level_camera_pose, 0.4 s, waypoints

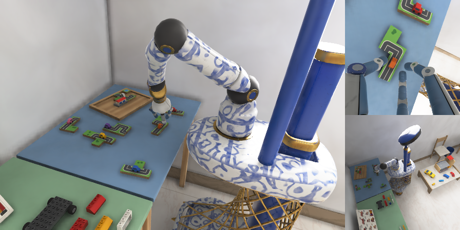R 2 622 1004, 17 91 38, 91 0 -42, 32, tips 0 -45 147, 11 7 147, -12 7 147. Base. Camera 1436, 4 51 86, 100 -7 0
R501656501517591538591500458032t500500500i500500500m500500500 B500500500

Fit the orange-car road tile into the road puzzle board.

R501659501518591538590500457032t500499500
